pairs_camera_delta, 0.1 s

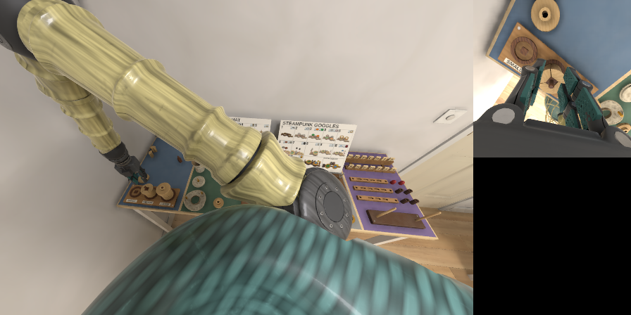R -501 107 818, -1 61 79, 96 -21 18, 33. Base. Camera 849, 0 -61 -79

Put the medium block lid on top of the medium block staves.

position x=-31 y=-13 z=+37 rotation rx=-0.1 ry=+0.3 rz=-0.3 grip=+9 | base forward=+0 left=+0 turn_left=+0.0
